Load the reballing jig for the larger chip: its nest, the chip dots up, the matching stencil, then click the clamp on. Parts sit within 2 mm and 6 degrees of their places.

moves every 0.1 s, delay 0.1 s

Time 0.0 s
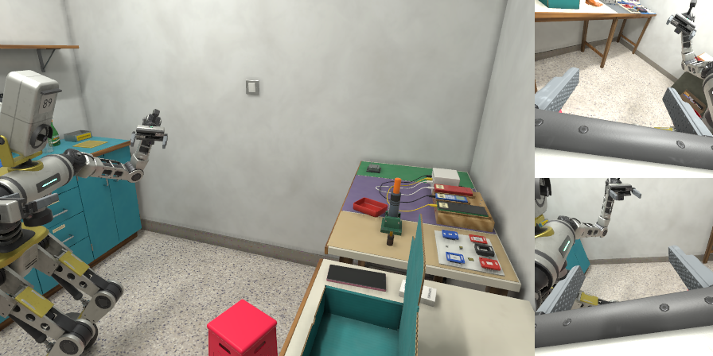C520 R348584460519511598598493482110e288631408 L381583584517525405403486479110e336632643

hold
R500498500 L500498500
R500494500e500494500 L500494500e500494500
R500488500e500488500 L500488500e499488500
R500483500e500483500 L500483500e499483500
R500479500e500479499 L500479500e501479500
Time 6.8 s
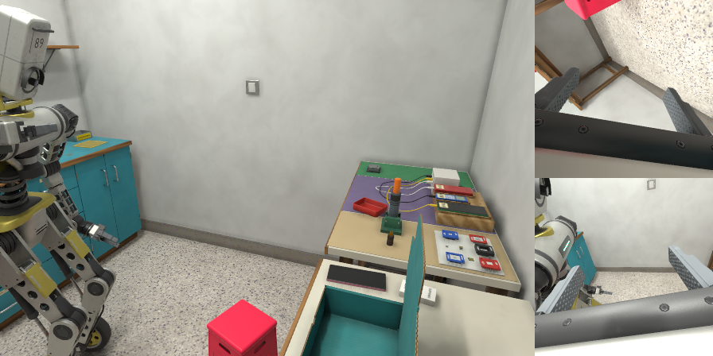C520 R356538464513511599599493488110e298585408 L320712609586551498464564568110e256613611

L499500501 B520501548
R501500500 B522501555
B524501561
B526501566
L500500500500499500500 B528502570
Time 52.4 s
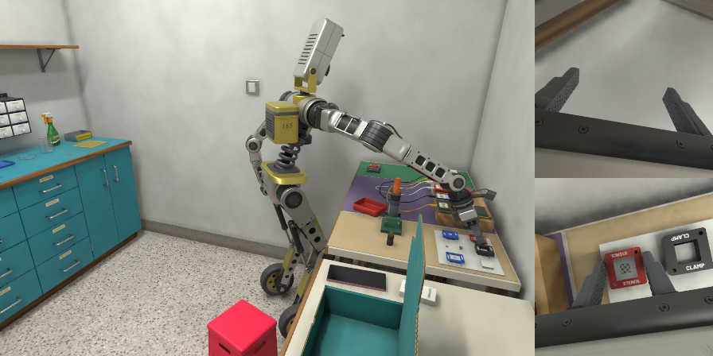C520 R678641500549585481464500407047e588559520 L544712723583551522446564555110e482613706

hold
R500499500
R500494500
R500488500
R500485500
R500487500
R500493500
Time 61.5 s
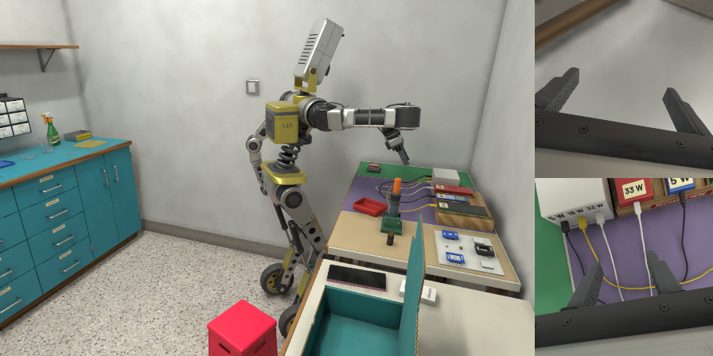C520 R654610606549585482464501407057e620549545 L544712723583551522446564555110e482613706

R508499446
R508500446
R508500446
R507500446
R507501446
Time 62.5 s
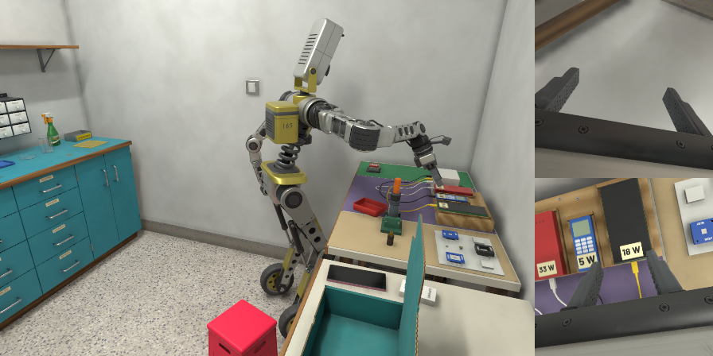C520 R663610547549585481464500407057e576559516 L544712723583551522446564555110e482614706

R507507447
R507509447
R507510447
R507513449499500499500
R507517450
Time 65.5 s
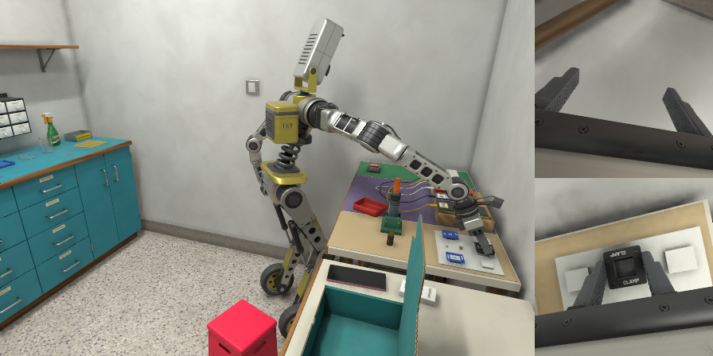C520 R672638482550585481464500407047e586559520 L544712723583551522446564555110e482613706

R500488500
R500493500
hold
hold
hold
R499489507
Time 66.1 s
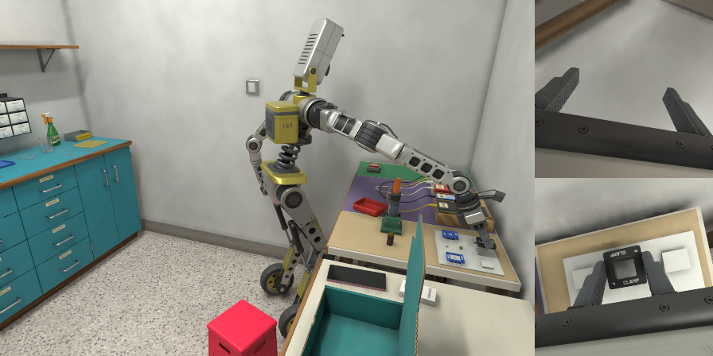C520 R672634482550585481464500407047e583559519 L544712723583551522446564555110e482613706

R498477516
R496469527
R495469537
R495471544
R494476549
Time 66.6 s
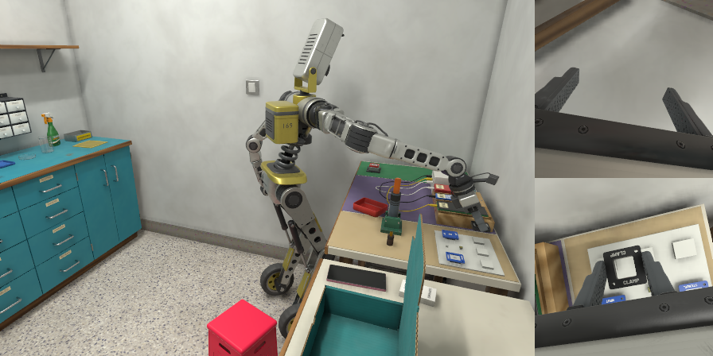C520 R670623493550585481464500407047e574559516 L544712723583551522446564555110e482613706

R493482553
R493486554
R493489555
R493492555
R493494555
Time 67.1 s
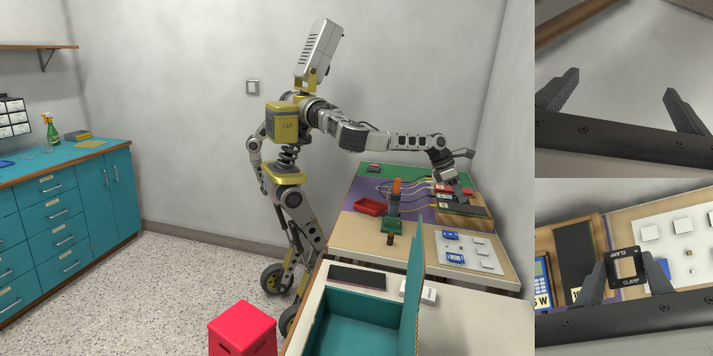C520 R666613521550584480464500407047e569558515 L544712723583551522446564555110e482613706

R493495556
R493496556
R492497555
R493498555
R493498555
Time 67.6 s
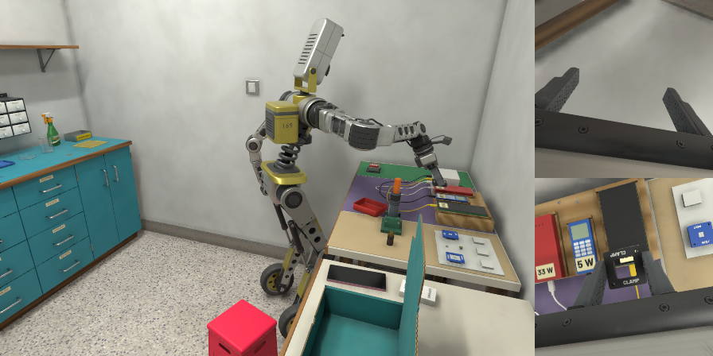C520 R662610551550585481464500407047e578557517 L544712723583551522446564555110e482613706

R493499556
R492500556e544494521 Le500499500
R493500555
R493500555
R492502556
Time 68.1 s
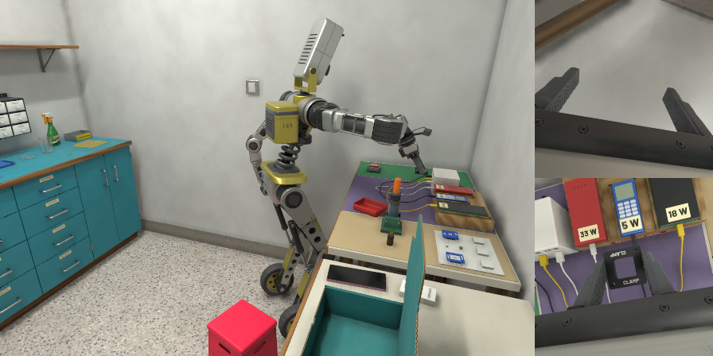C520 R658609581550584481464500407047e601555527 L544712723583551522446564555110e482613706

R493501555e544496544
R493502555e541496548
R492502555e536498550
R492503556e532502555
R493503555e526503557
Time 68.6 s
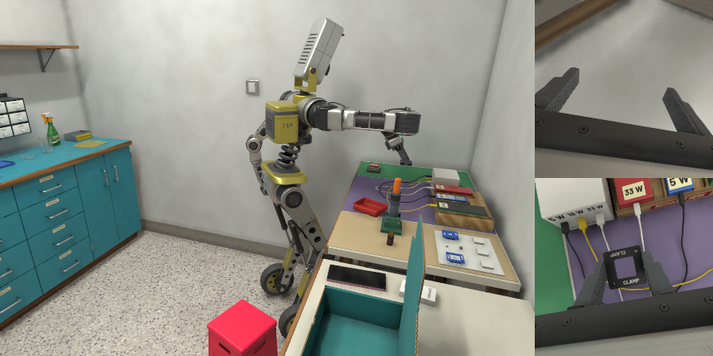C520 R654610612550585481464500407047e624553551 L544712723583551522446564555110e482613706

R493504556e521504557
R492505555e514506557
R492506555e510505557
R493507555
R493509555
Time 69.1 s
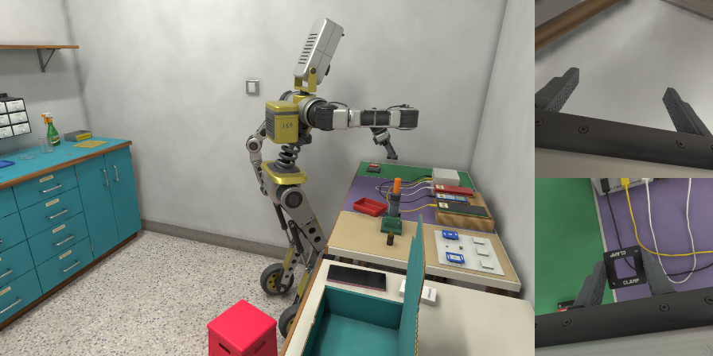C520 R650613642550585480464500407047e634556582 L544712723583551522446564555110e482614706

R493513554
R493518552
R493522550
R494524546
R495524541
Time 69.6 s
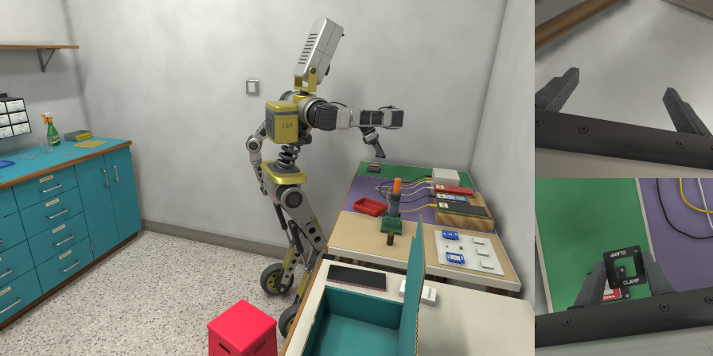C520 R646621671549585480464500407047e631562612 L544712723583551522446564555110e482613706

R497524526
R499522512
R501514502
hold
hold
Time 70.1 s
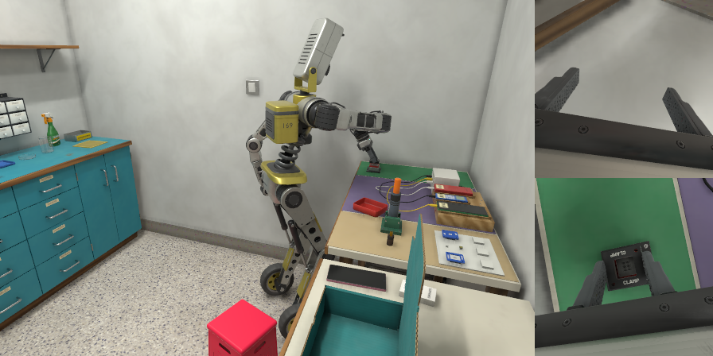C520 R644632683550585481464500407047e625569624 L544712723583551522446564555110e482613706

hold
R500502500
R500505500
R500508500
R501508500
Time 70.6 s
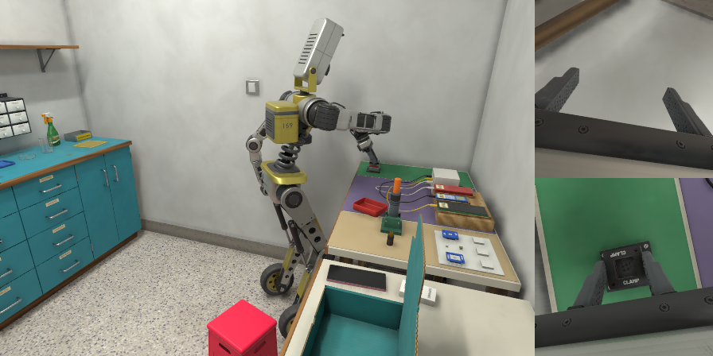C520 R644634683550585481464500407047e625570624 L544712723583551522446564555110e482613706

R500505500
hold
hold
R500504500
R500507500
R500509500
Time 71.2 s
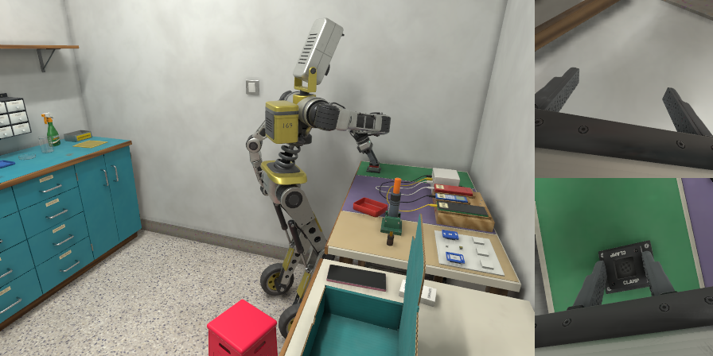C520 R644635683550584481464500407047e624571624 L544712723583551522446564555110e483613706

R500512500
hold
hold
R500508500
R500504500
R500501500500500501500
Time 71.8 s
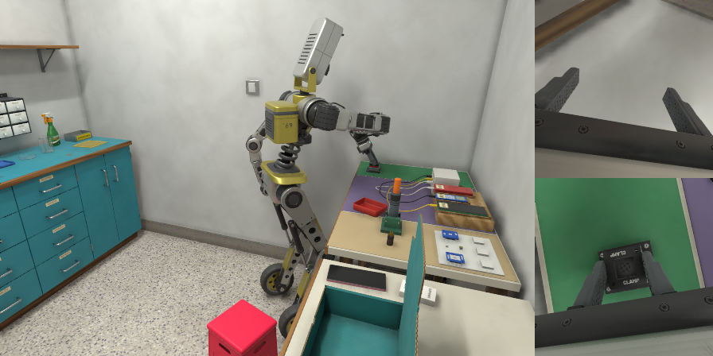C520 R644635683550584481464500407047e624571624 L544712723583551522446564555110e483614706

R500498500
hold
hold
hold
R500497501
R500496501
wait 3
R500496500500500500511
hold
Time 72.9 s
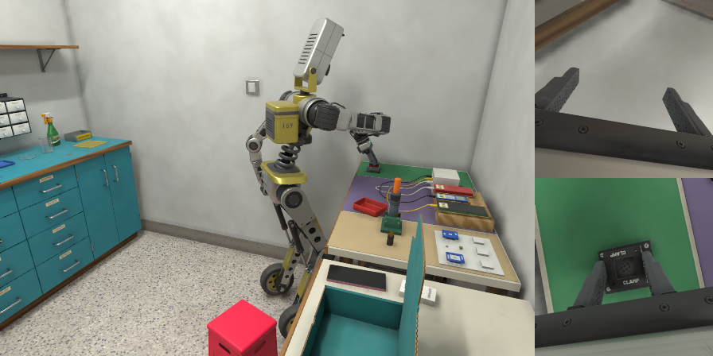C520 R644635683550584481464500407047e624571624 L544712723583551522446564555110e482613706

hold
hold
R499497500
R499488500
R496478502500500501520
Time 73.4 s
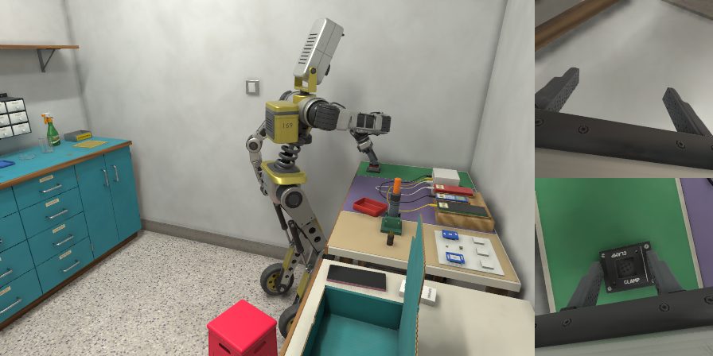C520 R644634683550584481464500407058e624570624 L544712723583551522446564555110e483613706

R490471504
R485470506500500500527
R483472507
R485477506499500500511
R488482504e497485508
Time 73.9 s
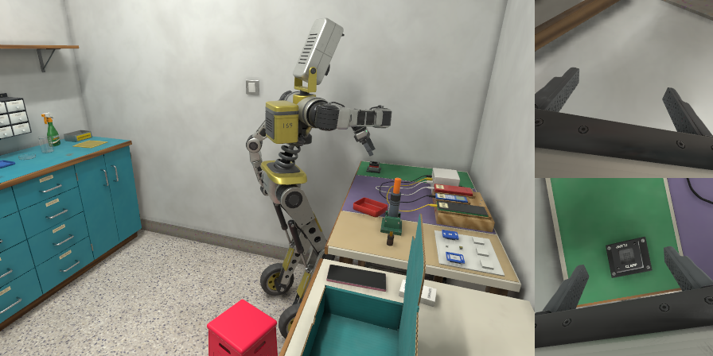C520 R638619685550585481464500407099e625563625 L544712723583551522446564555110e482613706

R492489503500500500500e498487505
hold
R500500500
hold
hold
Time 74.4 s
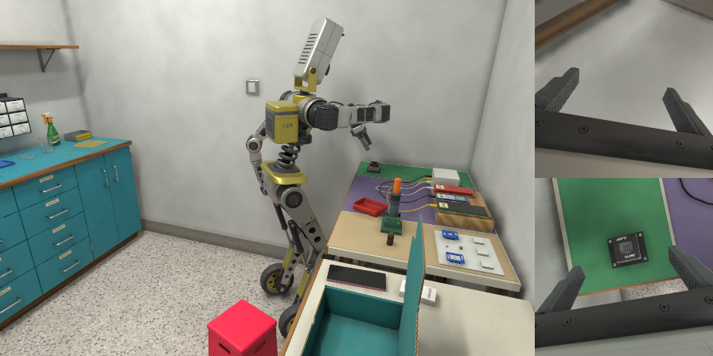C520 R635614686550585481464500407110e624559627 L544712723583551522446564555110e483613706

hold
R500500500
hold
hold
hold
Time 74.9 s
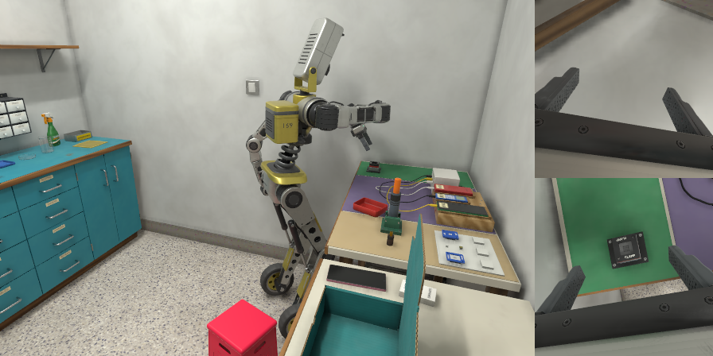C520 R635614686550585481464500407110e624559627 L544712723583551522446564555110e483613706

hold
hold
hold
hold
hold
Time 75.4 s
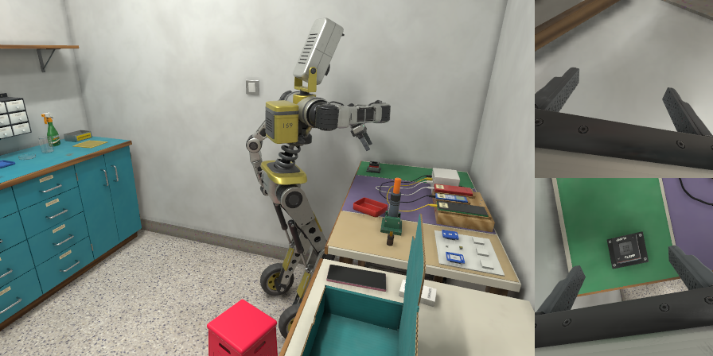C520 R635614686550585481464500407110e624559627 L544712723583551522446564555110e483613706

done
